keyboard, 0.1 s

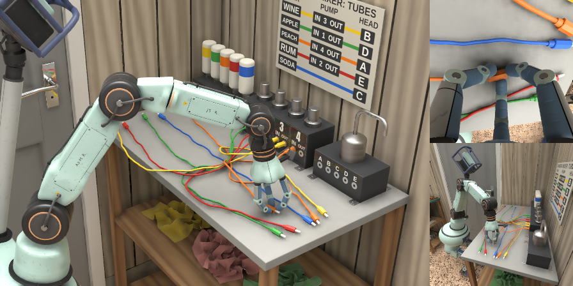R 169 956 1408, 19 98 -7, 15 -10 -98, 16, tips 0 -16 146, 13 7 146, -14 8 146. Base. Camera 975, 1 48 88, 100 -1 0

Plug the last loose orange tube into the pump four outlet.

> z6 thumb 0 -1 0 middle 0 1 0
